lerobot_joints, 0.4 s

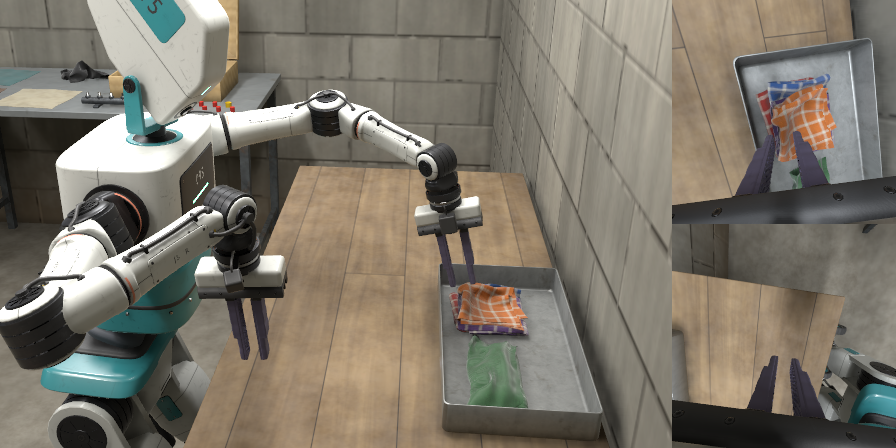R joints 111 82 -90 136 108 -93 -36, 306 -279 172, 7 14 -99, -100 -3 -7, 20. L joints 100 21 -107 65 94 -71 -48, 644 150 96, 25 -1 -97, 97 -3 25, 30. Torso joints 334. Base. Camera 571 -1337 876, -12 91 -41, 99 13 0
{"right_j1.pos": 110.7, "right_j2.pos": 82.3, "right_j3.pos": -90.2, "right_j4.pos": 136.1, "right_j5.pos": 108.2, "right_j6.pos": -93.1, "right_j7.pos": -36.1, "right_grip.pos": 15, "left_j1.pos": 99.7, "left_j2.pos": 21.0, "left_j3.pos": -106.8, "left_j4.pos": 64.6, "left_j5.pos": 94.5, "left_j6.pos": -71.1, "left_j7.pos": -48.3, "left_grip.pos": 23, "t1.pos": 334.0, "forward.pos": 0.0, "left.pos": 0.0, "turn_left.pos": 0.0}

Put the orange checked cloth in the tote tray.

{"right_j1.pos": 110.7, "right_j2.pos": 82.3, "right_j3.pos": -90.2, "right_j4.pos": 136.1, "right_j5.pos": 108.2, "right_j6.pos": -93.1, "right_j7.pos": -36.1, "right_grip.pos": 15, "left_j1.pos": 101.3, "left_j2.pos": 21.8, "left_j3.pos": -106.0, "left_j4.pos": 66.2, "left_j5.pos": 93.9, "left_j6.pos": -71.8, "left_j7.pos": -47.4, "left_grip.pos": 23, "t1.pos": 334.0, "forward.pos": -0.1, "left.pos": 0.0, "turn_left.pos": 0.0}
